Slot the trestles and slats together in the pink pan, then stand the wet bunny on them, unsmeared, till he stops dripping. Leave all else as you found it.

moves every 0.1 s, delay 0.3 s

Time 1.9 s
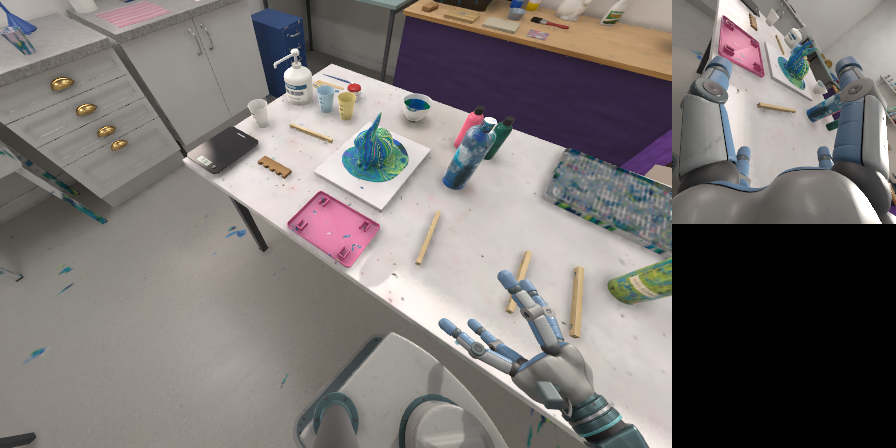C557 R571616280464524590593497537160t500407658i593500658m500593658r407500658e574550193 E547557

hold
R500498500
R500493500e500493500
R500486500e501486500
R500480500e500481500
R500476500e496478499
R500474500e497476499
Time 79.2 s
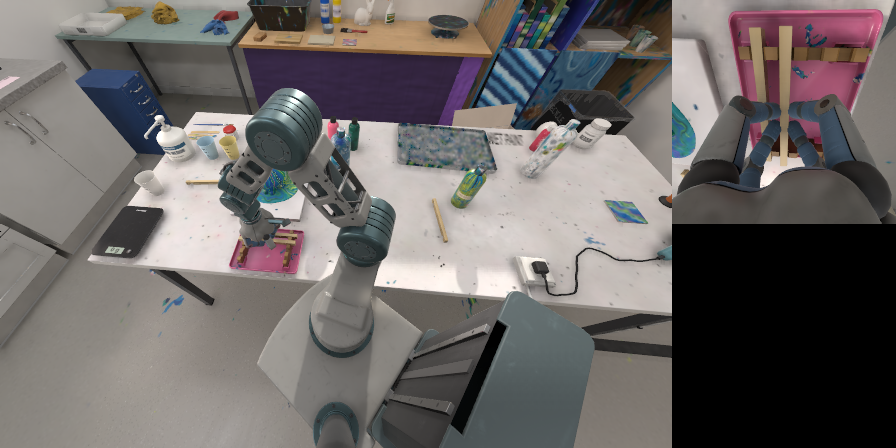C556 R438680358500600510423507436017t500483657i519500656m500519657r482500657e479558336 E450556

Ri486501494m502485493r512501494
Ri486501494m502485493r512501494
Rt500506497i490501495m502489494r509501495
R499501500t500502499i497500498m501496498r503500498
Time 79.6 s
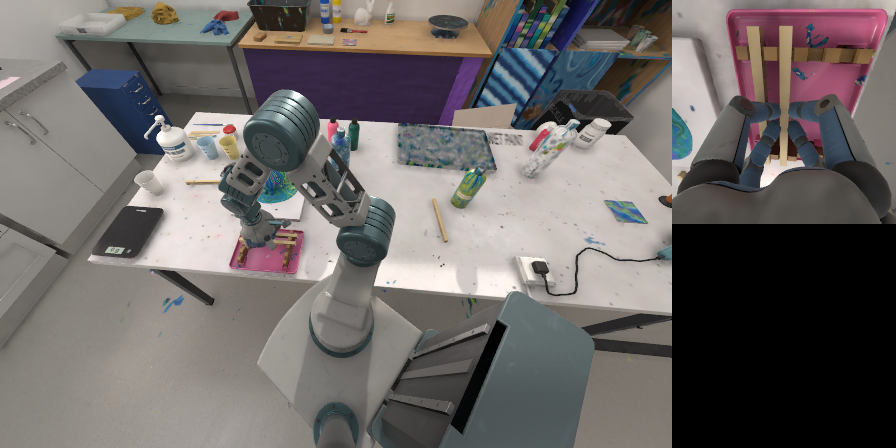C556 R438682358500600510424507435017t500483657i519500656m500518657r482500657e478559336 E450556

Rt500499500i501500500m500501500r499500500
R500500499t500497500i503500500m500503500r497500500
Rt500496500i504500500m500504500r496500500
R500501499
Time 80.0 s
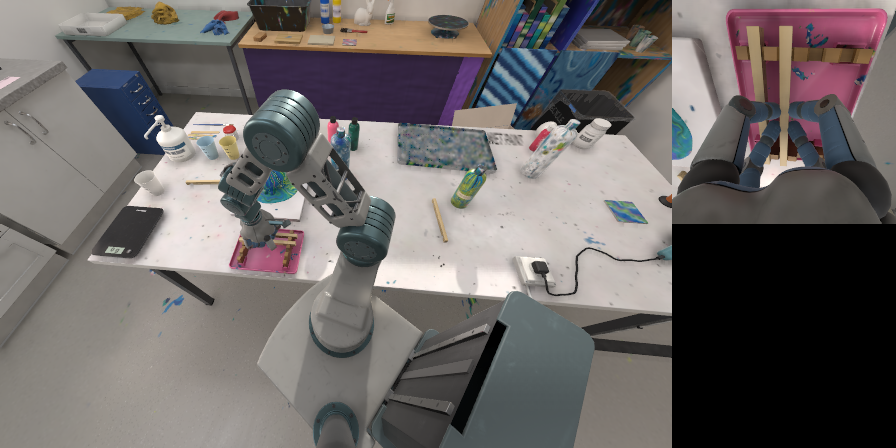C556 R438682358500600510424507435018t500482657i520500657m500519657r482500657e478559336 E450556

R499500499t500497500
R500500499i499500500r498500500
Rt500497500i499500500r498500500
hold
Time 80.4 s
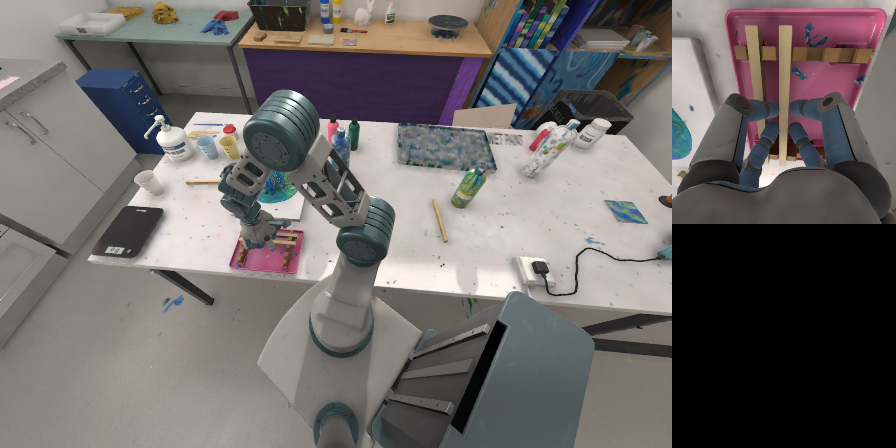C556 R438682357500600510424507435025t500479656i524500657m500523657r478500657e478559336 E450556

hold
Rt500499501
Rt500499501
R499492500
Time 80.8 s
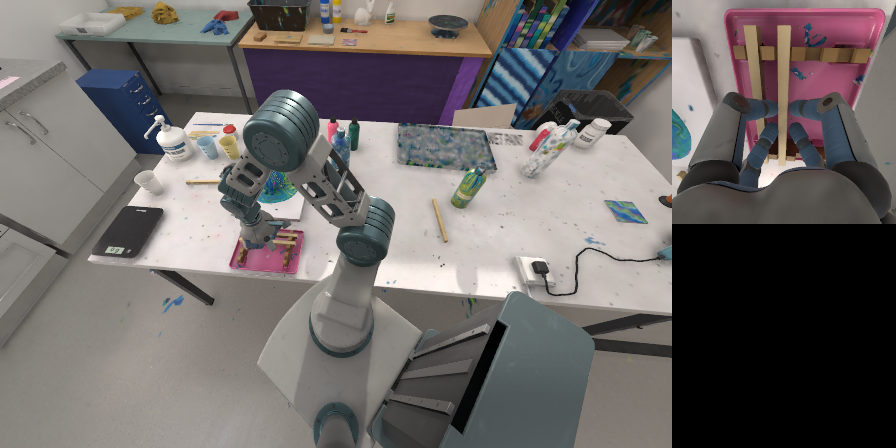C556 R438682357500600510424507435027t500477656i523500657m500523657r477500657e478559336 E450556

R498477500500500501500t500499501
R486468500500499506500r501500500
R466470500500498513500i501500500r500500501e516494495
R449478500501497517500t500499500i501500501m500501501r499500501
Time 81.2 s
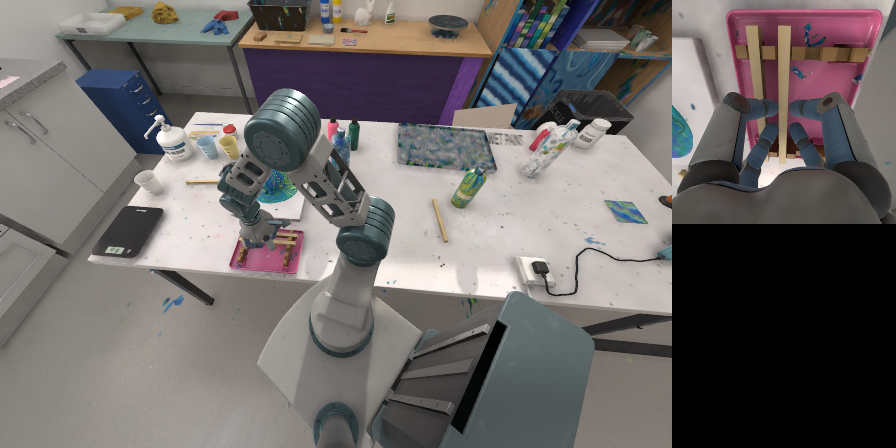C556 R438679357500600510424507435028t500477657i523500657m500523657r476500657e479558335 E450556

R440485499501497517500i502500501
R434490498500497514500
R433491499500497509500m500501500
R434491500500497506500
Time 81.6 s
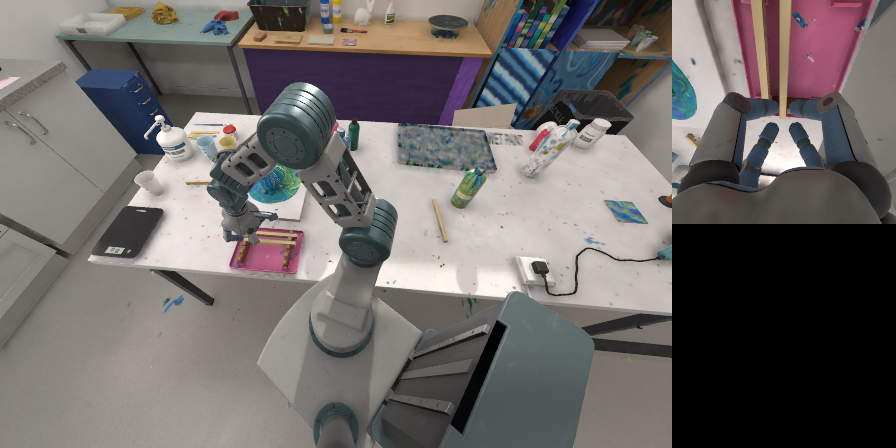C556 R422668357482598511426493433029t500476657i524500657m500524657r476500657e484555333 E450556

R434491499
R439492499501498503500
R447493499501498504500
R461494499501498504500
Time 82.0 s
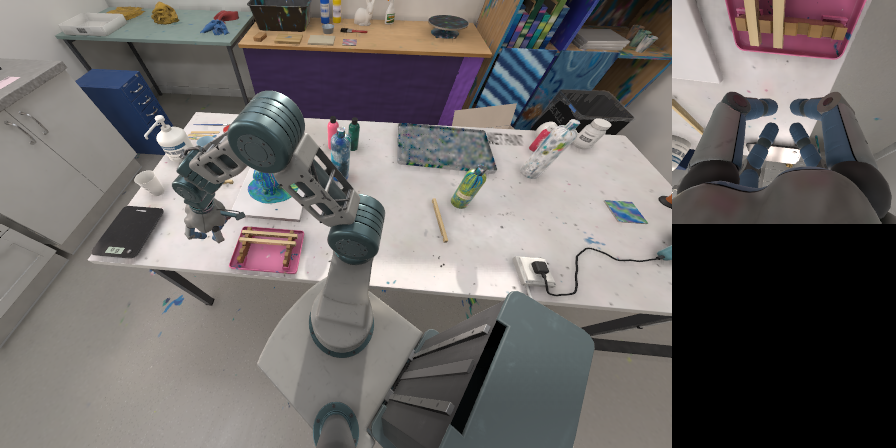C556 R394664357470595509430485430031t500475657i525500657m500525658r476500657e472559335 E450556

R475496500501499504500
R487498500
R496499500
hold
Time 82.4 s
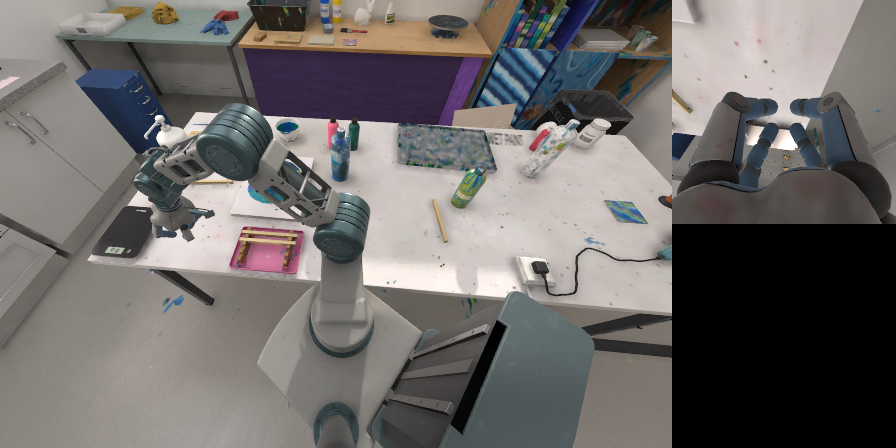C556 R374661357466594509433483428031t500475657i525500657m500525657r476500657e458564336 E450556

R500500500
hold
B501500499
B509500500
B523500500
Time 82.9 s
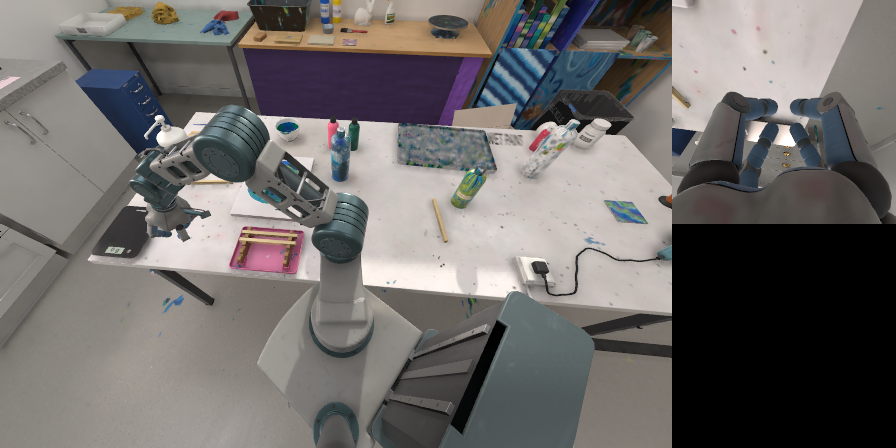C556 R371661357464593510433482428031t500475657i525500657m500525657r476500657e456565336 E450556

B538500495
B548499488
B553498488
B552498490
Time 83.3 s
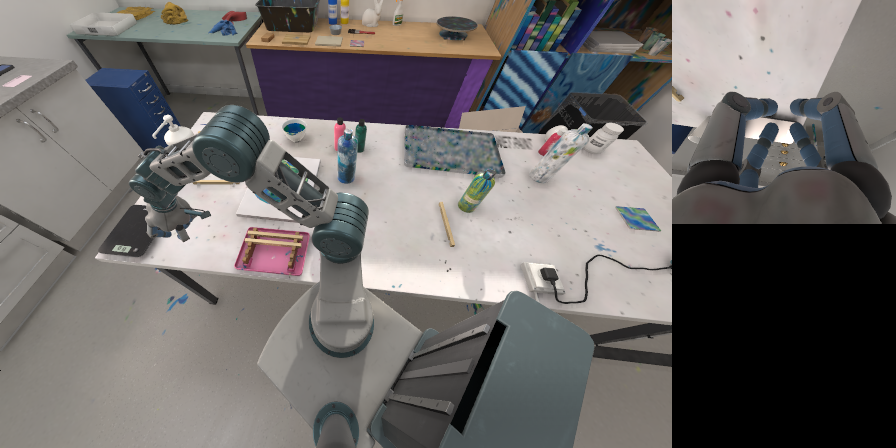C555 R371661357464593510433482428031t500475657i525500657m500525657r476500657e457565335 E450556

B544498493
B532498495
B516498495
hold
